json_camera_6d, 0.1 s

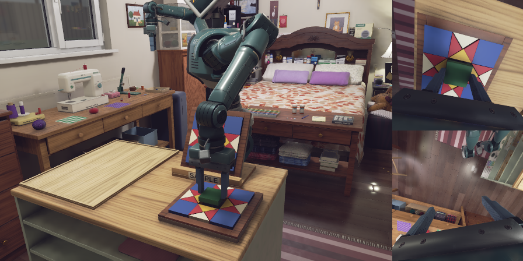R -235 -451 1678, 3 95 31, 4 31 -95, 110. L 43 160 809, 3 95 31, -89 -11 44, 56. Base. Camera 461, -3 -95 -31
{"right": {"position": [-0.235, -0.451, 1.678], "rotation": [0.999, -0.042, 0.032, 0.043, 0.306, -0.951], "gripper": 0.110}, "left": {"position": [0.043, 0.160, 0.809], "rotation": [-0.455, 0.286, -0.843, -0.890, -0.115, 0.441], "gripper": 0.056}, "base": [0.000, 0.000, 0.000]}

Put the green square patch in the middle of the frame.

{"right": {"position": [-0.235, -0.451, 1.679], "rotation": [0.999, -0.042, 0.032, 0.043, 0.307, -0.951], "gripper": 0.110}, "left": {"position": [0.044, 0.162, 0.809], "rotation": [-0.456, 0.284, -0.844, -0.890, -0.115, 0.442], "gripper": 0.050}, "base": [0.000, 0.000, 0.000]}
